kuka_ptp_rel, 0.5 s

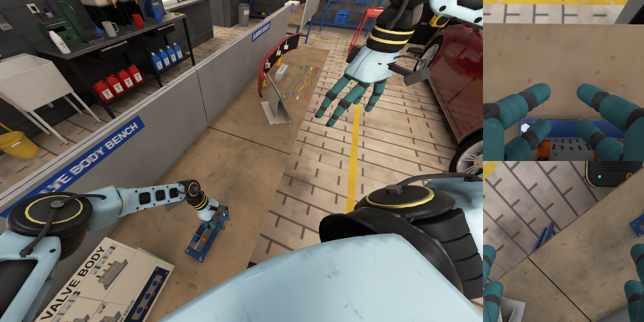R joints 34 121 -14 116 -57 98 105, 314 -420 556, 0 0 -100, 0 100 0, 112, tips 19 -66 131, 19 66 131, -19 66 131, -19 -66 131. L joints 76 1 -130 69 -46 44 169, 343 -54 113, -40 -32 -86, -62 79 -1, 22, tips 19 19 131, 19 -19 131, -19 -19 131, -19 19 131. Torso joints 923. Base. Camera 120 -35 796, 55 -27 -79, -45 -90 0

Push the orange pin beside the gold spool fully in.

R: PTP_REL {A1 -0.19, A2 -0.02, A3 0.21, A4 0.01, A5 0.02, A6 0.00, A7 0.11}
L: PTP_REL {A1 -0.13, A2 0.23, A3 0.17, A4 -0.51, A5 0.14, A6 0.46, A7 -0.58}
L: GRIP(21.5)
L: SET_middle({middle_x 0.0, middle_y 1.6, middle_z 0.1})
